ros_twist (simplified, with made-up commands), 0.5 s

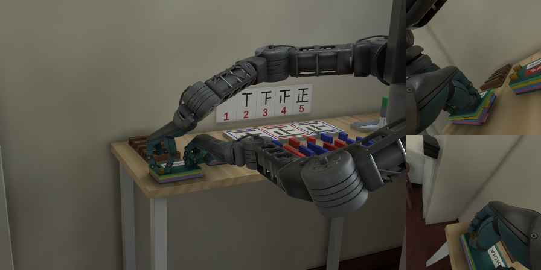R 673 -73 41, 1 1 -100, 93 -36 0, 9, tips 10 33 123, 23 56 124, 5 60 125, -10 40 60. L 594 -130 37, 58 -35 -74, -63 38 -67, 0, tips 15 -49 122, 25 -50 126, 7 -51 126, -10 -41 62. Base. Camera 578 1203 541, -1 -95 -30, -100 1 2

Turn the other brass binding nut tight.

right_twist: {linear: {x: 0.000, y: -0.001, z: -0.003}, angular: {x: 0.00, y: 0.01, z: -1.08}}
right_gripper: {position: 0.001}
right_thumb: {thumb_x: 0.003, thumb_y: -0.011, thumb_z: 0.004}
right_index: {index_x: 0.002, index_y: 0.004, index_z: 0.000}
right_middle: {middle_x: 0.001, middle_y: 0.003, middle_z: 0.001}
right_ring: {ring_x: 0.000, ring_y: 0.004, ring_z: -0.005}
left_twist: {linear: {x: 0.000, y: 0.000, z: 0.000}, angular: {x: 0.00, y: 0.00, z: 0.00}}
left_gripper: {position: 0.000}
left_thumb: {thumb_x: 0.000, thumb_y: 0.000, thumb_z: 0.000}
left_index: {index_x: 0.000, index_y: 0.000, index_z: 0.000}
left_middle: {middle_x: 0.000, middle_y: 0.000, middle_z: 0.000}
left_ring: {ring_x: 0.000, ring_y: 0.000, ring_z: 0.000}
cmd_vel: {linear: {x: 0.000, y: 0.000}, angular: {z: 0.000}}
